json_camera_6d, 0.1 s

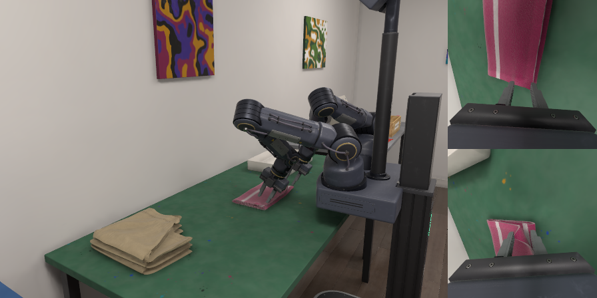R 323 150 1692, -36 81 47, 74 55 -38, 34. L 174 205 1482, -37 81 46, 74 55 -38, 34. Base. Camera 1416, -2 -97 -24
{"right": {"position": [0.323, 0.150, 1.692], "rotation": [0.564, -0.214, 0.797, 0.743, 0.552, -0.378], "gripper": 0.034}, "left": {"position": [0.174, 0.205, 1.482], "rotation": [0.561, -0.202, 0.803, 0.742, 0.553, -0.380], "gripper": 0.034}, "base": [0.000, 0.000, 0.000]}

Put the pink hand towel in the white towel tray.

{"right": {"position": [0.323, 0.143, 1.688], "rotation": [0.564, -0.212, 0.798, 0.770, 0.483, -0.416], "gripper": 0.034}, "left": {"position": [0.175, 0.196, 1.480], "rotation": [0.562, -0.200, 0.803, 0.767, 0.488, -0.416], "gripper": 0.034}, "base": [0.000, 0.000, 0.000]}
